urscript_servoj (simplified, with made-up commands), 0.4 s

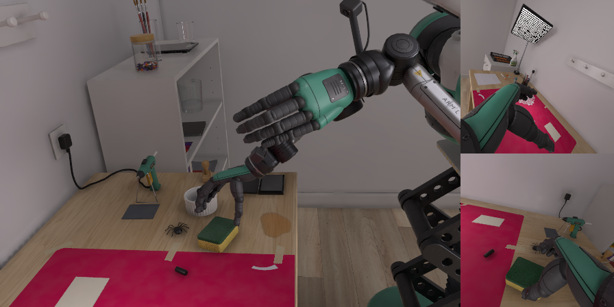R joints 72 0 -77 68 13 -65 100, 636 148 816, 26 36 -90, 94 -29 16, 86, tips 15 -4 124, 21 97 126, 4 98 125, -12 98 122, -28 98 106. L joints 16 68 21 141 28 -86 120, 504 363 1140, 87 -21 -44, -30 -94 -14, 96, tips 15 12 123, 21 -106 124, 4 -106 125, -13 -107 122, -28 -104 102. Torso joints 198. Camera 444 953 1341, 17 -90 -41, -99 -15 -8
right: servoj([1.2653, -0.0055, -1.3489, 1.1892, 0.2263, -1.1388, 1.7377])
right: rq_move(26)
right: set_thumb([0.015, -0.004, 0.124])
right: set_index([0.021, 0.097, 0.126])
right: set_middle([0.004, 0.098, 0.125])
right: set_ring([-0.012, 0.098, 0.122])
right: set_little([-0.028, 0.098, 0.106])
left: servoj([0.2745, 1.1860, 0.3653, 2.4581, 0.4829, -1.5016, 2.0982])
left: rq_move(0)
left: set_thumb([0.015, 0.012, 0.123])
left: set_index([0.021, -0.106, 0.124])
left: set_middle([0.004, -0.106, 0.125])
left: set_ring([-0.013, -0.107, 0.122])
left: set_little([-0.028, -0.104, 0.102])
set_torso([0.198])

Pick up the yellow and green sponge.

right: servoj([1.2842, -0.0438, -1.4739, 1.0849, 0.2428, -1.0507, 1.8407])
right: set_index([0.021, 0.098, 0.126])
right: set_middle([0.004, 0.097, 0.125])
left: servoj([0.2734, 1.1852, 0.3659, 2.4590, 0.4819, -1.5017, 2.0979])
